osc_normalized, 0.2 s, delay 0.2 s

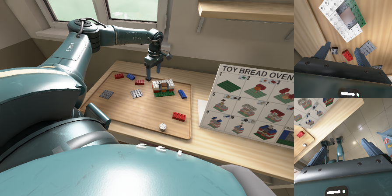R 396 -264 330, 0 0 -100, 0 -100 0, 110. L 544 378 102, 0 -1 -100, -100 7 0, 76. Base. Head 40 48. Camera 90 51 496, 52 43 -74, 64 -77 0

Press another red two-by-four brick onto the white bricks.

[0.000, 0.000, 0.000, 0.000, 0.000, 0.000, -1.00, -0.077, 0.172, -0.092, 0.004, 0.003, -0.379, -0.39, 0.000, 0.000, 0.000, 0.000, 0.000]
